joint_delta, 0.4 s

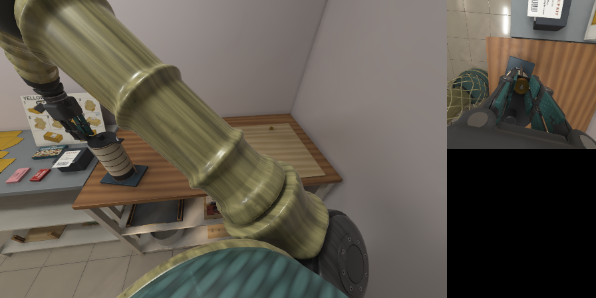R joints 133 -16 2 69 11 -63 148, 899 -7 267, 0 1 -100, 64 -77 0, 25. Torso joints 674. Base. Head -44 43. Camera 110 -58 678, 53 -51 -68, -69 -72 0

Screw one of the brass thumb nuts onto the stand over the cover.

R500501501500498500496512 B500500500
